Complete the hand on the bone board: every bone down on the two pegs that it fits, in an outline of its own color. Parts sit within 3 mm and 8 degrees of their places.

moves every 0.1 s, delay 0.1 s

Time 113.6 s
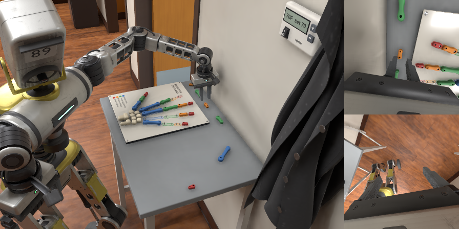C539 R431658350500600500464500407110e365619325 L541719546509600503405510470024e466650556

L503508501500496499500e503500499
L500506500e501501500
L500503500e500500501
Le500500501
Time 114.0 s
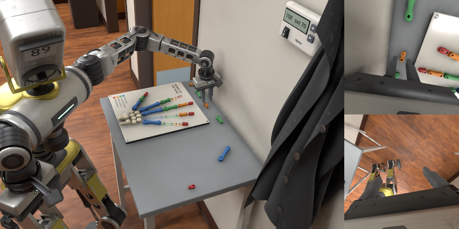C539 R431658350500600500464500407110e365619324 L542721546510599504407510466024e467650556

hold
hold
L500506500
L500513500500501500500
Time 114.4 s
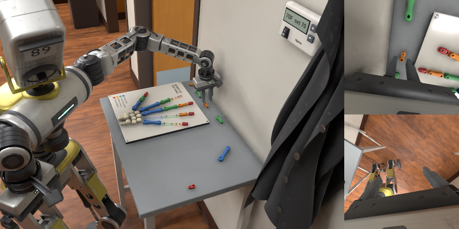C539 R431658350500600500464500407110e365619324 L542722546510599504406511466024e467651556

L500516500
L500513500
L500508500
L500504500
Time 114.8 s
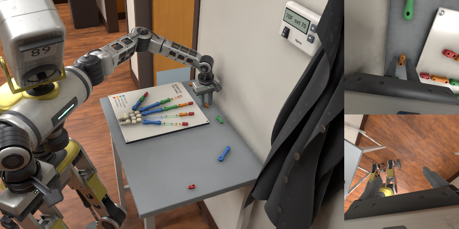C539 R431658350500600500464500407110e365619324 L542728546510599504406510467024e469651555

hold
hold
L500500500500500500476
hold
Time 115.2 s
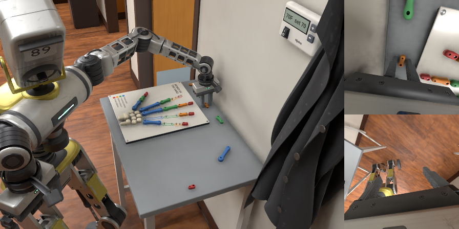C539 R431658350500600500464500407110e365619324 L542728546510599504406511467019e469651555

hold
hold
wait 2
L500487500
L499475500500499500500
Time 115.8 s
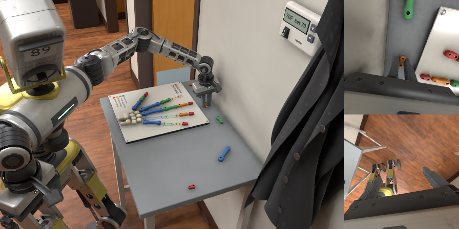C539 R431658350500600500464500407110e365619324 L542726546510599504406510467015e468651555

L496474501500496500500
L490481501500490501500
L479489503499477502500
L467495504499464502500
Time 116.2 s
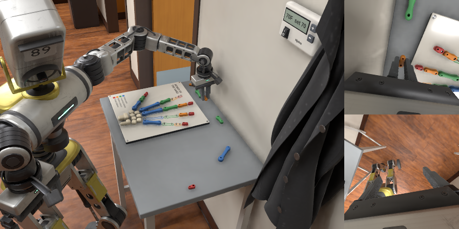C539 R431658350500600500464500407110e365619324 L537718546508600505414509450015e463651558

L460498506499456502500
L459499507498451502500
L461500508497449502500e468507509
L464501509497449501500
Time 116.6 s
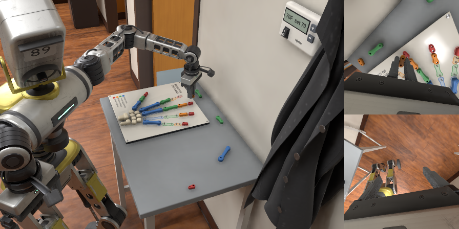C539 R431658350500600500464500407110e365619324 L519717549502600506467506406015e449653563

L468501510497450500500
L472501511497451500500
L477502510497457500500e476505503
L483504508498466500500e481505502
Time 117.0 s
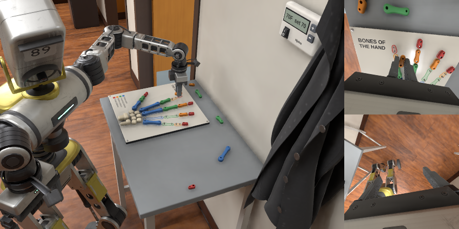C539 R431658350500600500464500407110e365619324 L507717554500600501537501407015e437655566

L490508506499479500500e489502501
L495509503499489500500e496502500
L499508501
L500506500500499500500
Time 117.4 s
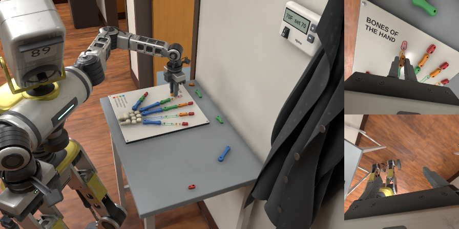C539 R431658350500600500464500407110e365619325 L504721555500600500556500417015e434656566

L500504500
hold
hold
hold
L500500500500499500500
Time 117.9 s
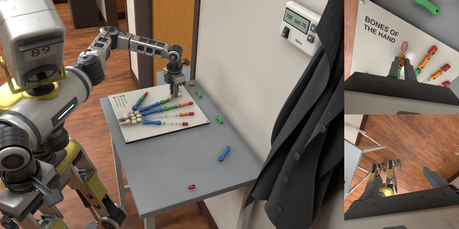C539 R431658350500600500464500407110e365619325 L504722555500600500556500417015e434656566

L500501501500497500500
L500503501
L500505500500499500500
L500506500
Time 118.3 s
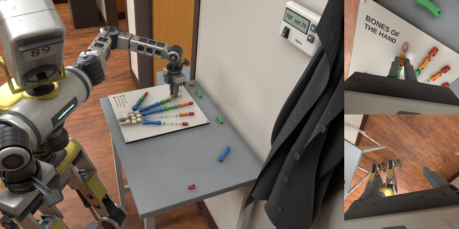C539 R431658350500600500464500407110e365619325 L504723555500600500558500419015e434655566

L500506500
L500506500
L500504500
L500502500
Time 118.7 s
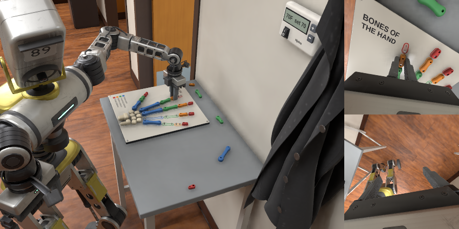C539 R431658350500600500464500407110e365619325 L504725556500600500558500419015e434655566

hold
hold
L500500500500500500510
L500500500500500500508
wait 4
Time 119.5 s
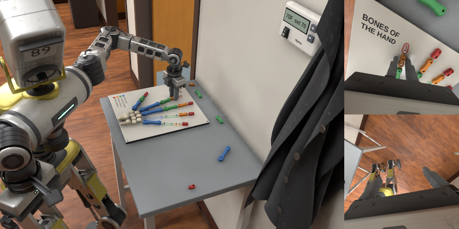C539 R431658350500600500464500407110e365619325 L504726556500600500558500419023e434655566

hold
hold
L500490500
L500481500500499500500
L500481501500496500500
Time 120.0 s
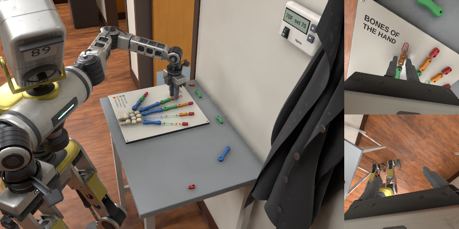C539 R431658350500600500464500407110e365619325 L504721556500600500559500419023e434655566

L501486503500490500500
L502492508499478501500e499503500
L503496513499466501504e500503500
L504498515499458500500e501502500
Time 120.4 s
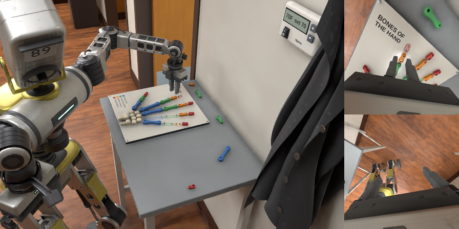C539 R431659350500600500464500407110e365620325 L505717559499600499581500442027e434656566

L506499517499454500500e503502499
L508500519499453500500e505502499
L510501519500452500500e508500499
L513501520500452500500
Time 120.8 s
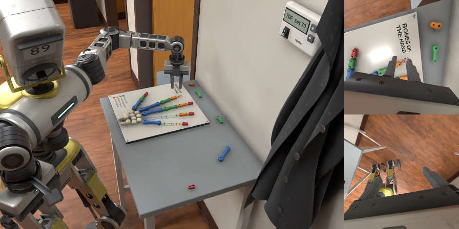C539 R431658350500600500464500407110e365619324 L508717567501600498600499509027e436656566

L517500522500452499500
L519500523500452499500
L521500524500452499500e522497497
L523500525500453499500e526497495
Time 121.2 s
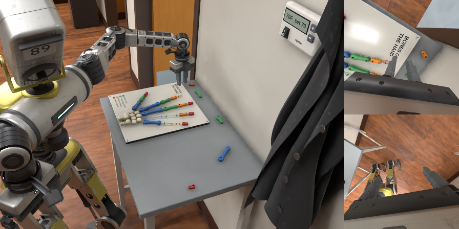C539 R431659350500600500464501407110e365619324 L516717577503600499569499573027e444654565

L524500525500454499500e529495493
L522501522500460498500e527494492
L517505518501469499500
L511507511501480499500
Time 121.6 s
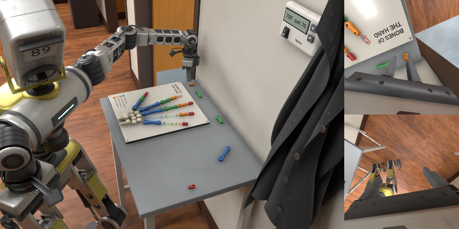C539 R431658350500600500464500407110e365619324 L525718586505600501516498599027e456652561

L506509506500490500500
L502508503500496500500
L500506501
hold
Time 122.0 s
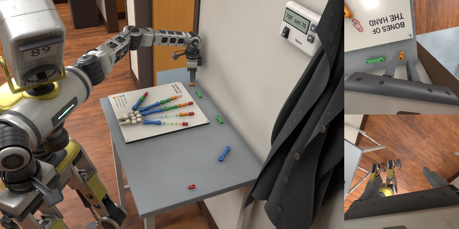C539 R431658350500600500464500407110e365619324 L527721588505600502506498600027e459652560

hold
hold
L500507499
L500513499
L500515500500501500500
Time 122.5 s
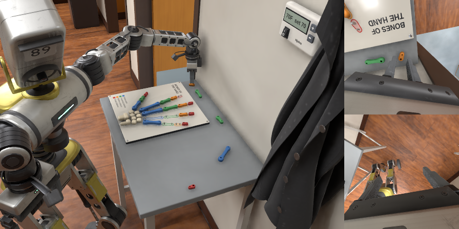C539 R431658350500600500464500407110e365619324 L527723588505600502506498600027e459652560

L501513500
L500509500
L500504500
hold
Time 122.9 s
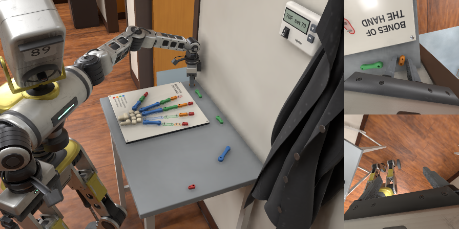C539 R431658350500600500464500407110e365619324 L527728588505600502507498600027e461652559

hold
L500500500500500500473
hold
hold
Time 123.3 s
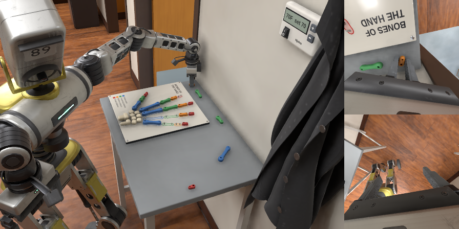C539 R431658350500600500464500407110e365619324 L527728588505600502507498600015e461652559

hold
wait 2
L500487500
L500475499
L498475496500504500500
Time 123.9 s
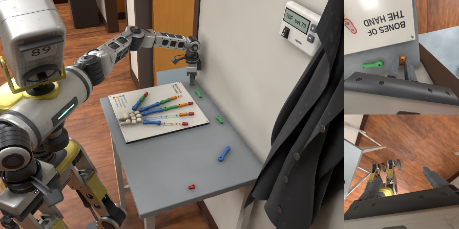C539 R431658350500600500464500407110e365619324 L527723588505600502507498600015e459652560

L497481490500511500500
L494488478500524500500
L490494466500538500500
L488498457500547500500e479507506
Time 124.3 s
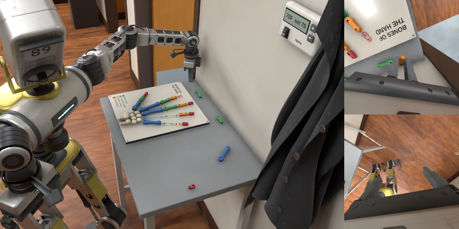C539 R431658350500600500464500407110e365619325 L524717579506600500541497591015e451653563

L487500453500551501500e482509504
L487500452500552501500
L486500452499552501500
L487501453499553500500
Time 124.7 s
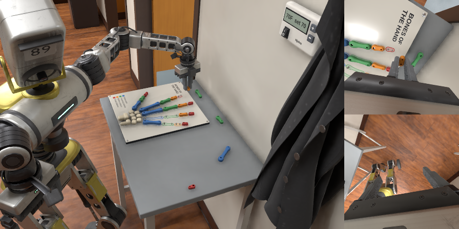C539 R431658350500600500464500407110e365619324 L519717558504600497593498535015e445655564

L488500453499553500500
L489500453500553500500e504500499
L489500454500553500500e508501498
L490500455500553501500e513498497
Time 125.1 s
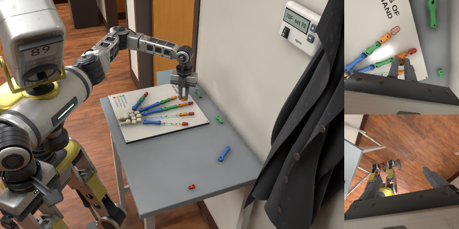C539 R431659350500600500464500407110e365619324 L514717537501600495590497457015e446655564

L491500455499552501500e516496496
L491500455499552500500
L492500457499551500500
L493502464500544500500
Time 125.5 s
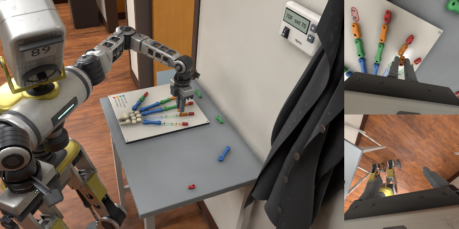C539 R431658350500600500464500407110e365619324 L510717518496600496533498406015e454652562

L495505471500535500500
L497508482500522500500
L498509491499510500500
L499508497499504500500
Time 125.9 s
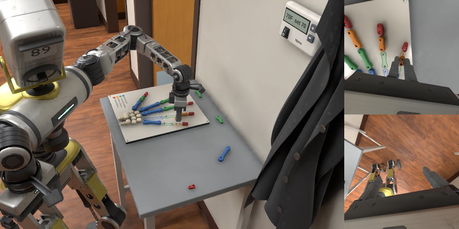C539 R431658349500600500464500407110e365619324 L508720509495600498497498400015e460651560

L500505500500501500500
L501503500
hold
hold
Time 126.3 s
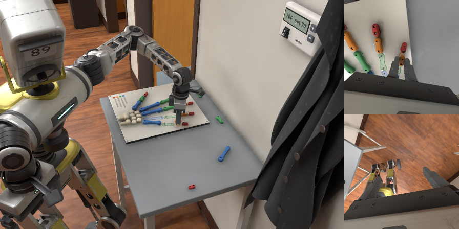C539 R431658350500600500464500407110e365619324 L508722509495600498496498400015e461651559

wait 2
L500502501500498500500
L500504501
L499505500
L500505499
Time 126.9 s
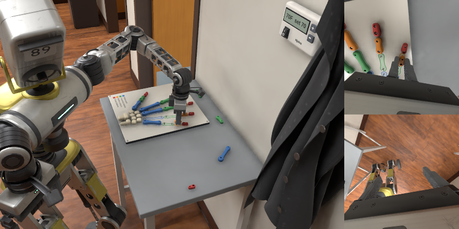C539 R431658350500600500464500407110e365619324 L508723509495600498498498400015e461651559

L500506500
L500506500
L500504500
L500502500
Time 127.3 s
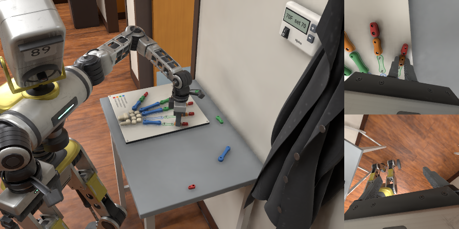C539 R431658350500600500464500407110e365619324 L508725509495600498498498400015e461651559

hold
hold
L500501500500500500510
L500501500500500500508
hold
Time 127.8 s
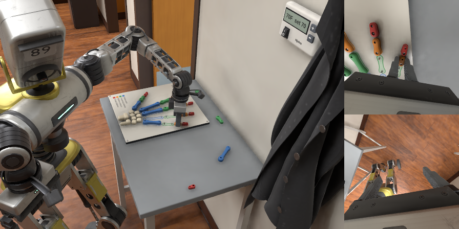C539 R431658350500600500464500407110e365619324 L508726509495600498498498400024e461651559

hold
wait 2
L500490500
L501481500
L505481501501503500500
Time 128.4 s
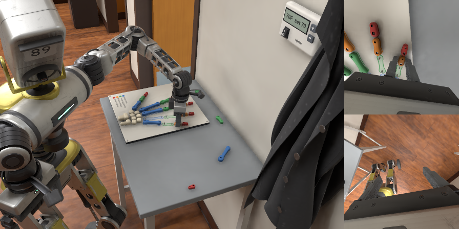C539 R431658350500600500464500407110e365619324 L508723509495600498498498400023e461651559

L511485503502508499500
L525491506503518498500
L540496509505528497500
L550499511507535496500
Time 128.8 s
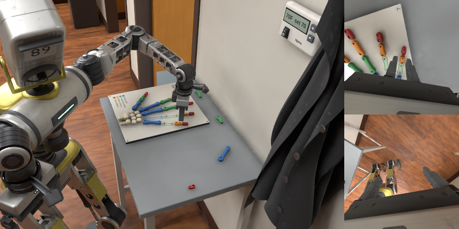C539 R431658350500600500464500407110e365619324 L516717511497600502478501402023e466650556

Re499500500 L554500512507538495500e527493482
L556500512505539494500e523493483
L556499511504539493500e520495484
L548502509503534493500
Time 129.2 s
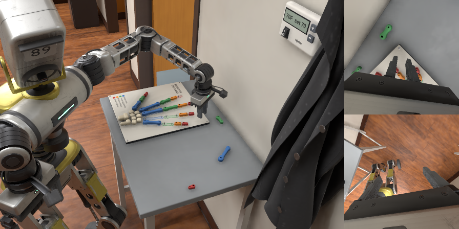C539 R431658350500600500464500407110e365619325 L540717516508599509430513430023e477648549

L538504507502527494500
L524506504501517495500
L512508502501508497500
L505508501500503499500
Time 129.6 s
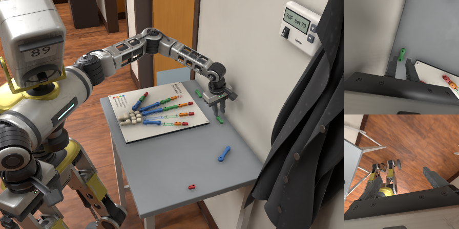C539 R431658350500600500464500407110e365619325 L554719519519598508412520458023e481648545

L501506500
L500503500
hold
hold
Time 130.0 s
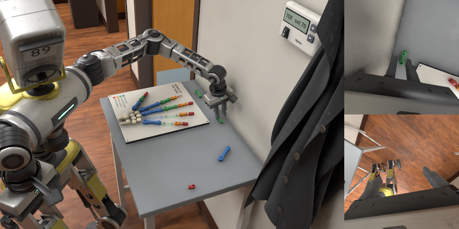C539 R431658350500600500464500407110e365619325 L555721519519598507411520459023e481649545

L500507500
L500513500
L500515500
L500514500
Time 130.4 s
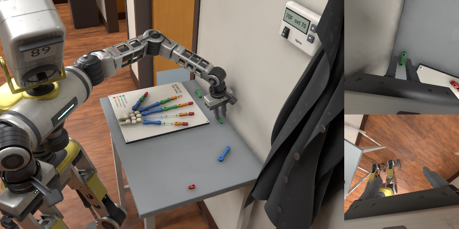C539 R431658350500600500464500407110e365619325 L555725519519598507411520459023e482650544

L500509500
L500504500
L500501500
hold
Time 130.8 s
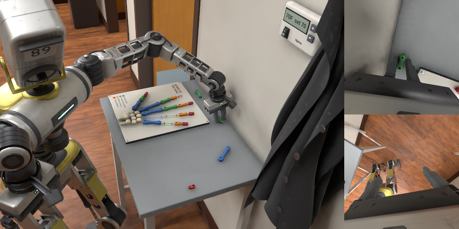C539 R431658350500600500464500407110e365619325 L555728519519598507411520459023e483650544

L499500501500500500477
hold
hold
hold
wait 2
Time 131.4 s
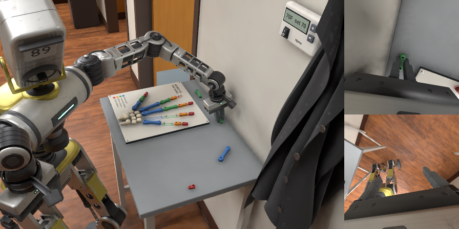C539 R431658350500600500464500407110e365619325 L555728519519598507411520459011e482650544

L501487500
L500475499
L494475498500497500500
L486482498500492501500
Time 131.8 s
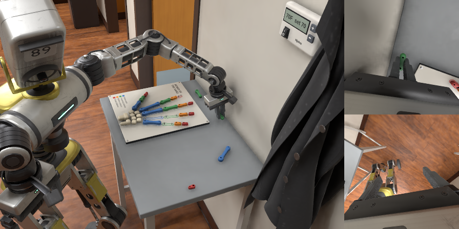C539 R431658350500600500464500407110e365619325 L554720519519598508412521458011e481649546

L469489496499482503500
L451494493497473505500
L439498491495466505500
L433500490494462505500
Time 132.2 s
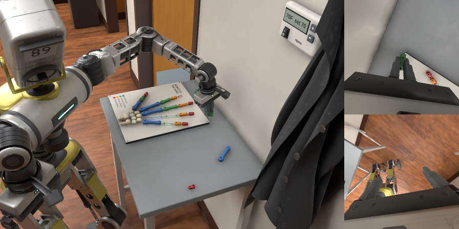C539 R431658350500600500464500407110e365619325 L535717516511599509432514428011e472649553

L431501489494461505500
L433501488494462504500
L442503489494467503500
L454506492494473502500
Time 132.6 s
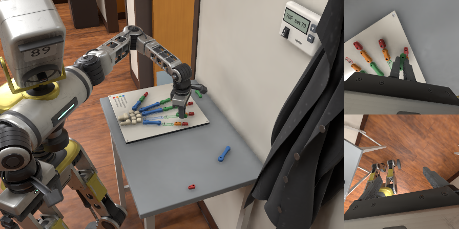C539 R431658350500600500464500407110e365619325 L507717511503600504480504402011e457652561

L471509495496483502500
L485509497498492501500e491505502
L494508498499497501500
L499506499
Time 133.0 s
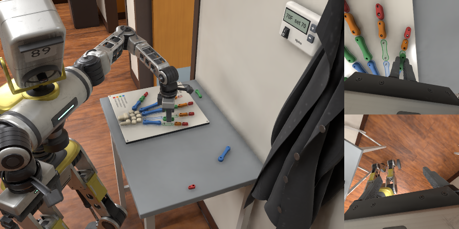C539 R431659350500600500464500407110e365620325 L499721509501600500497500400011e451653563

L500504500
hold
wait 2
L500500501
L499502501
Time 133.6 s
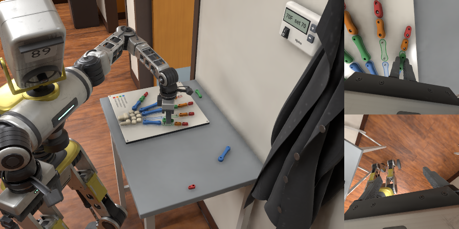C539 R431658350500600500464500407110e365619325 L499722509501600500497500400011e451653563

L499504501
L500505500
L500505500
L500505500
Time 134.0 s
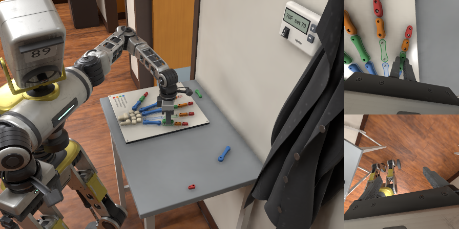C539 R431658350500600500464500407110e365619325 L498724510501600500497500400011e451653563

L500506500
L500505500
hold
L500501500
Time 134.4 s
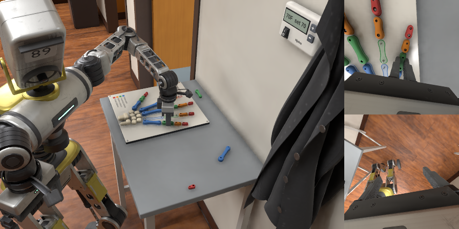C539 R431658350500600500464500407110e365619325 L498725510501600500497500400011e452653563

hold
hold
L500501500500500500512
hold
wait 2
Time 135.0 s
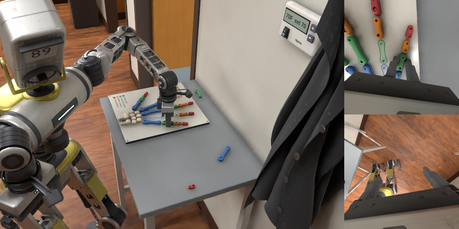C539 R431658350500600500464500407110e365619325 L498726510501600500497500400023e452653563

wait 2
L500490500
L500481499
L501480495
L503486487500499500500
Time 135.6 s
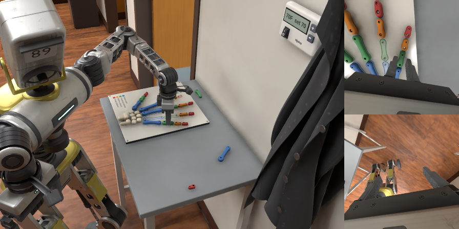C539 R431658350500600500464500407110e365619325 L498720509501600500497500400023e451653563

L508491470500496500500
L512495453501493501503e551489477
Re500499499 L515498442501492501500e562484465
L516500437500491500500
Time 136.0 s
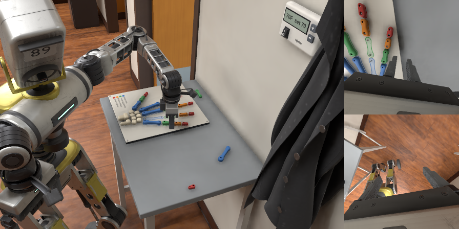C539 R431658350500600500464500407110e365619325 L503717490500600501505501400026e471649553

L517500436500490500500
L516501435499491500500
L517500435499491500500
L516500435499491500500e534495440
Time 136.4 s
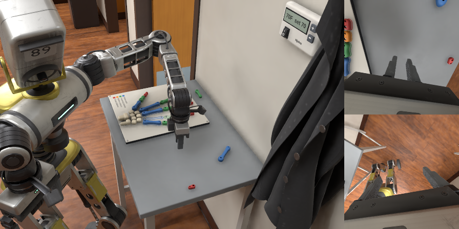C539 R431658350500600500464500407110e365619325 L511717462500600501520501402026e493645530

L516500435499491500500e527497439
L516500437500492500500e520500440
L513502446500493500500e513504447
L511504457499494499500e507505459
